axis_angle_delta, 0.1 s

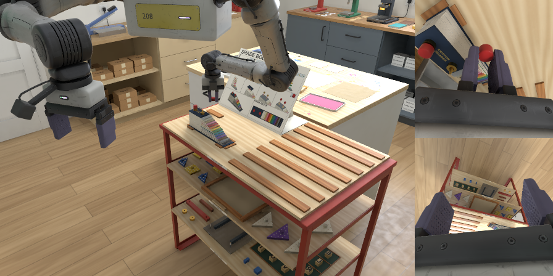R 594 57 438, 0 0 -100, 0 -100 0, 94. L -270 14 141, -1 0 -100, -35 93 0, 17. Base. Camera 1046 479 757, -81 -31 -51, -34 94 -3

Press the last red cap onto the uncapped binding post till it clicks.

right position: 0.0 0.0 0.0
left position: 1.9 -0.4 0.2; rotation: 0.02 -0.05 1.00 9.0; gripper: 0.0
base: 0.0 0.0 0.0
